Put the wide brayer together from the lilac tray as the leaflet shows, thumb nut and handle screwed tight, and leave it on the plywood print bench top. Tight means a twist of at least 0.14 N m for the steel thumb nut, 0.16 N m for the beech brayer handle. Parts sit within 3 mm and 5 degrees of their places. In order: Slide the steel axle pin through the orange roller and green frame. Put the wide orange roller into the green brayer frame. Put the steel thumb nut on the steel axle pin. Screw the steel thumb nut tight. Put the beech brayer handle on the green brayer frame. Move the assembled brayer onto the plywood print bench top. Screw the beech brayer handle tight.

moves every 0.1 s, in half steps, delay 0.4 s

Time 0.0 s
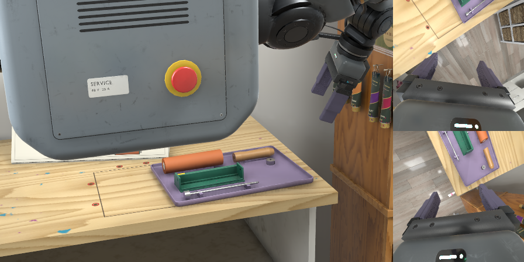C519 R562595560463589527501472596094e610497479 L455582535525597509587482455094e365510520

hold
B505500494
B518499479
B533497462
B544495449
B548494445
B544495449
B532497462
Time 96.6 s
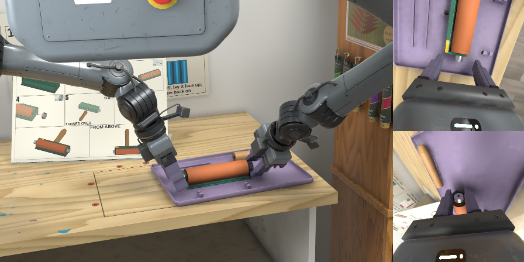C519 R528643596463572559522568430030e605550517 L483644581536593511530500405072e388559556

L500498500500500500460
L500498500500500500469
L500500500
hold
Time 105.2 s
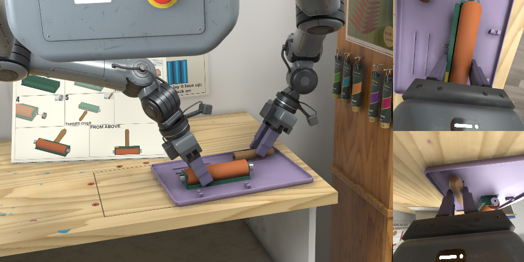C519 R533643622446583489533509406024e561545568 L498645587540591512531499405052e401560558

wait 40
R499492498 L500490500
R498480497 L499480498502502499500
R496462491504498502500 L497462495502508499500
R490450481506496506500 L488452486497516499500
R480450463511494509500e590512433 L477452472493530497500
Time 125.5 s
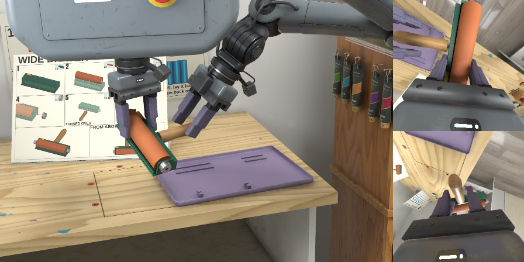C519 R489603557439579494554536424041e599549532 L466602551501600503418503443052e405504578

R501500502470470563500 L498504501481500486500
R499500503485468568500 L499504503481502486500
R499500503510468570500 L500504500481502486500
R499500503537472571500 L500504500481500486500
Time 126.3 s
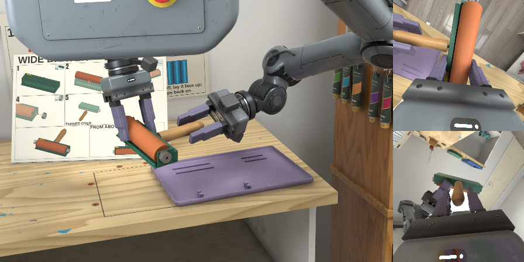C519 R489604558416509447544568441041e586556542 L466605551520595476418502443052e384512574

R500500500593494565500 L500506500481500486500
R498500501595496564500 L499504498481502486500
R500500500595498564500 L502502499481502486500
R502500499592496564500 L502504499481500486500
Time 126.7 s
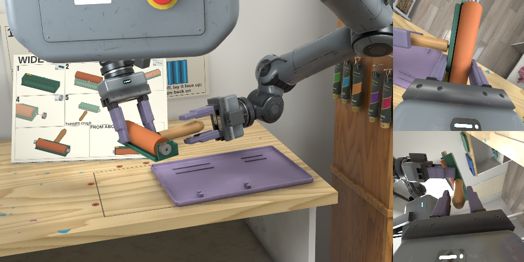C519 R490604558418503443504600501035e585551548 L466606551529588462418502443052e378516571

R500500500592496564500 L502504499480500487500
R498500501587496560500 L500504500481500489500
R502500499561498541500 L503504498482500488500
R500500500534498523483 L501504497482500488500
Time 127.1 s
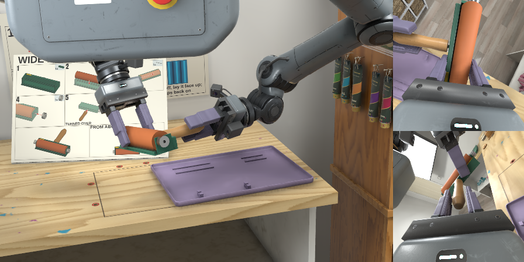C519 R490604558418504443459566563036e587546551 L466607551537579450418503443052e375520569

R500500500518498512500
R499498503500500500500 L501498502
R500500500457502471500 L501496502507500503500
R500500500420504445500 L498494501513500508500
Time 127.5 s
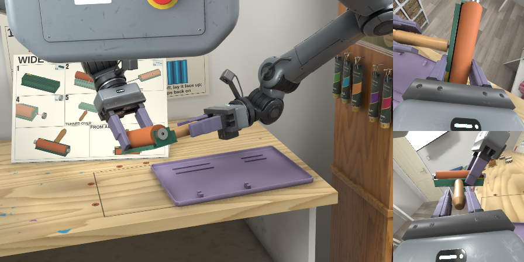C519 R490604558418504443444514582036e588543552 L467609550543567440418502443052e374525568

R500500500405504436500 L497492502514500510500
R500500500403504432500 L498492504514500510500
R501500497403504432500 L498494504514498510500
R501500497404504434500 L497494502515498512500
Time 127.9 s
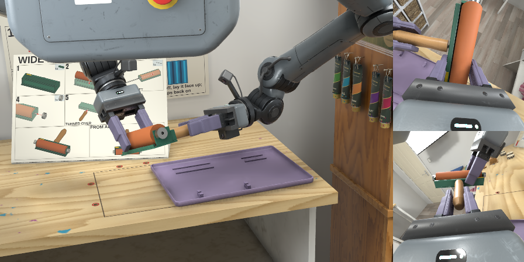C519 R489604558418504443451546574025e587544551 L467608550541571443418502443052e374523568

R500500500404504434500 L498494504515498512500
R500500500403504432500 L498494504515498512500
R500500500403504432500 L497494502515498512500
R501500497403504432500 L498494501515496512500
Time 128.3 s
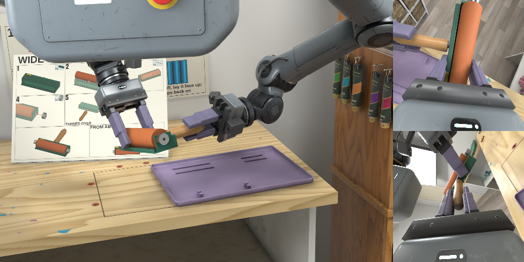C519 R489604558418503443492598518025e586549549 L466607551535580452417503444052e375520569

R499500498403504432500 L498494501512498511500
R500500500403504432500e496508493 L498494504512498511500
R499498498404504434500e500500500 L497494502513498513500
R501498497405502433500e501498502 L498494501515498512500
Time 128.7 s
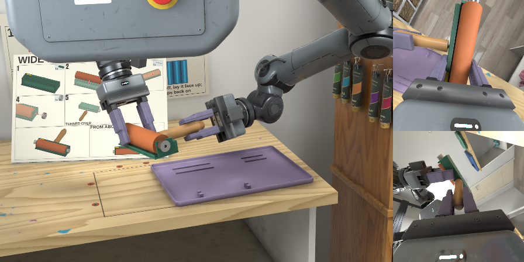C519 R489604558418503443539576448025e584555546 L466606551529588463418503444052e377516571

R501500497403502432500e501498502 L498496501515498512500
R499500498403504432500e501500504 L498494501513498513500
R500498500404504434500e500498500 L500494500513498513500
R500498500404502434500e497498502 L500494500515498512500
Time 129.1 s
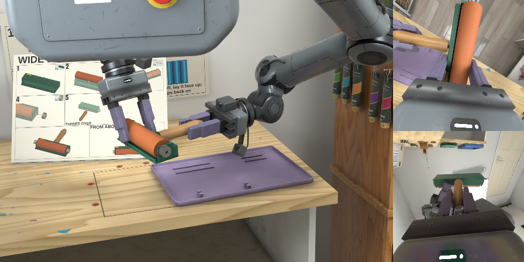C519 R489604558417503444556497417025e583556545 L466605551523594474418504443052e381513573

R499498498404504434500e499500503 L500494500515500512500
R499500498401504434500e501498502 L499494498513500513500
R499500498401504434500e498500501 L502494499513500513500
R500500500404504434500e498500501 L500494500515500512500
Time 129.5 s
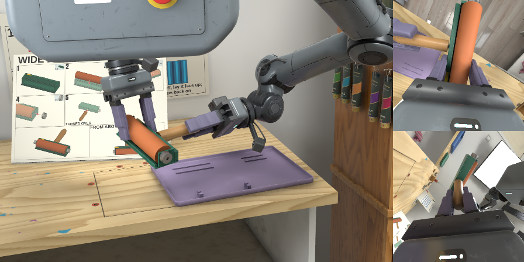C519 R489604558417504444531420449025e583556545 L466604551515598485418504442052e389510575

R500498500404504434500e500500500 L502492499514500510500e550476507
R500500500413504440500e499502498 L502494499513500508500e551470505
R500500500447502463500 L500496500508500504500
L500496500501500502500
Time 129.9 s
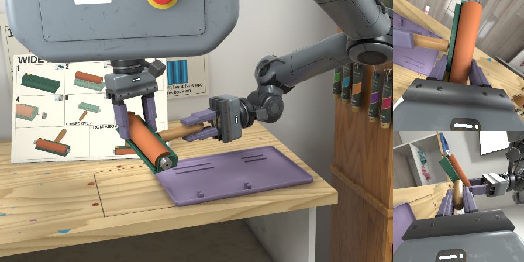C519 R489604558417503444483403519025e583556546 L466603551506600497418503443052e399506578

hold
hold
hold
hold
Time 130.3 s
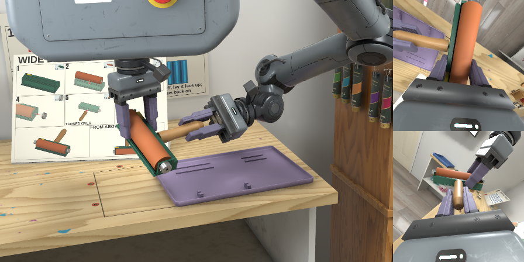C519 R489604558417503444459428556025e583556545 L466602551501600503418503443052e406503578

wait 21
R500500500498500497510
R500500500503500501500e505492504 L500498500
R499502498538498525500e508484509 L500500500492500496500
R500500500576496550500 L498502501486500490500
R498500501594496563500 L498502501482500488500
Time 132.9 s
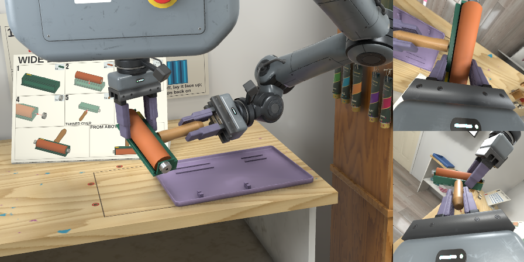C519 R489604558417503444459429557025e583556545 L466602551501600503418503443052e406503578

R500500500598494565500 L500502500482500488500
R502500499596494566500 L501504502482500488500
R500500500596496566500 L499504503482500488500
R500500500597496568500 L498502501482500488500
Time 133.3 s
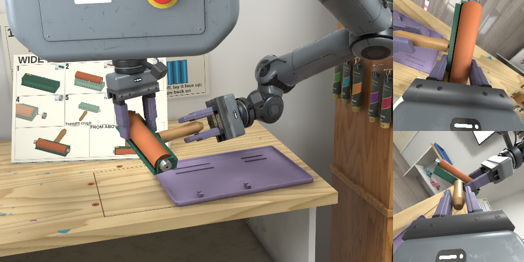C519 R489604558417504444486402515035e585552547 L466603551507600495418503443052e398505577

R500500500597496568500 L500502500482502488500
R501500502596496566500 L500504500482502488500
R501500502596496566500e507470514 L500504500482500488500
R500500500596496566500 L500504500482500488500
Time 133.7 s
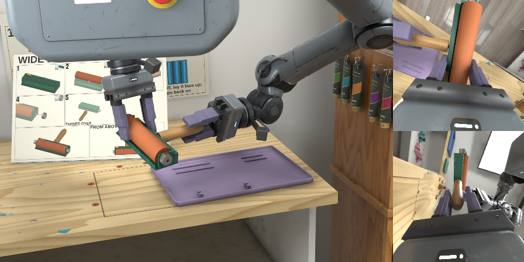C519 R489604557418503443534423446035e586548550 L466604551516597482418502443052e388508575

R500498500596496566500 L500502500482500488500
R500500500596496566500 L500502500484500487500
R500500500597496568500 L500504500482500488500
R500500500597496568500 L502504499482500488500
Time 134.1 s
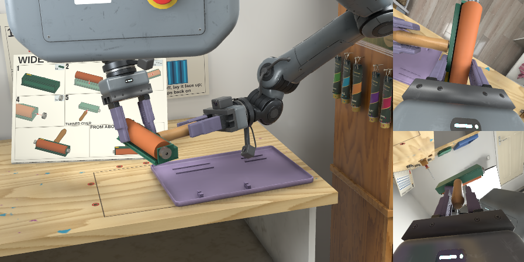C519 R489604558418503443557503418035e587542553 L466606551524592469418502443052e381513573

R500500500596496566500 L503504501482500488500
R500500500596496566500 L502504499482502488500
R500500500596496566500 L500502500483502489500
R500500500596496566500 L499502498483500489500
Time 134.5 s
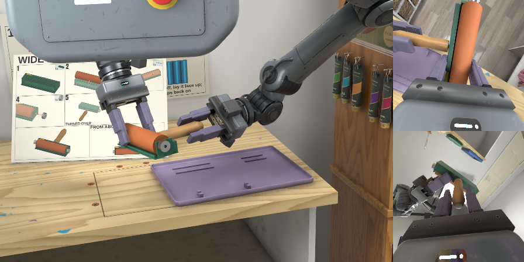C519 R489604558418503443536580452035e587538556 L466607551532585457418502443052e377516570

R500500500596496566500 L502504499482500488500
R498500501596496566500 L502504499482500488500
R501500502590496563483 L502502499485500488500
R500500500558498541500 L500500500490500492500
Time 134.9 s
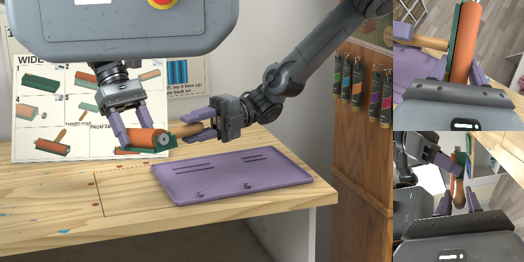C519 R489604557418504443489597523035e586534559 L466608551538575447418502443052e375520569

R500500500518500512500 L500498500496500498500
R500500500465502475500 L500496500505500504500
R500500500423504448500 L498496504514498510500
R500500500405504436500 L497494502518498512500
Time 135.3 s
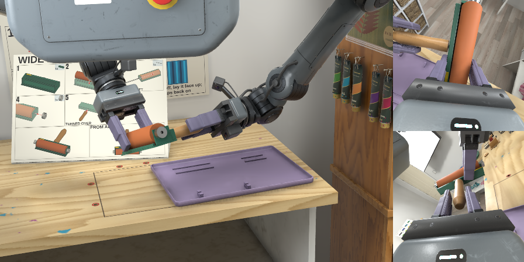C519 R489604558418504444454554571035e584531561 L466609550544566439418502443052e374524568

R502500499401504434500 L497494502515498512500
R500498500404504434504 L498494504515500512500
R502498499404504434500 L498494504515500512500
R500498500404504434500 L498492501516498513500e510474508
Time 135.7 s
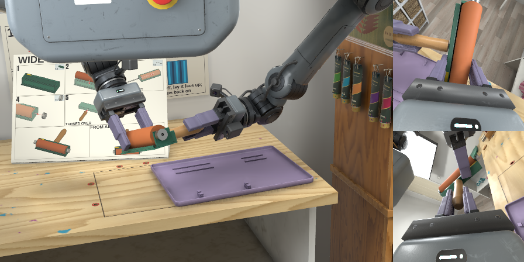C519 R489604558418504444479590537025e586533559 L467608550540574446418503443052e374521569

R499500498404504434500 L498494501516498513500e513476508
R500500500403504432500 L497494502516498513500
R500500500403504432500 L498494501515498512500
R500500500403504432500 L498494501515498512500
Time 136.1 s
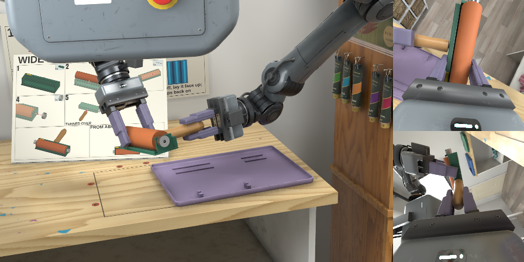C519 R489604558418504443528590465025e587537556 L466607551533583456418503443052e376517570

R499500498404504434500 L498494501516498513500
R502500499404504434500 L498492501516500513500
R500498500404504434500 L498492501513500513500
R499500498404504434500 L498494501515498512500
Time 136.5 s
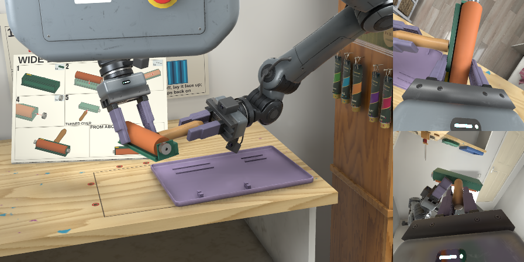C519 R489604558418504443556521420025e587542553 L466606551526591468418503443052e380513572

R499500498403504432500 L500494500516498513500
R500498500403504432500 L500492500516498513500
R500498500404504434500 L500492500515498512500
R499500498404504434500e493518490 L500494500515498512500
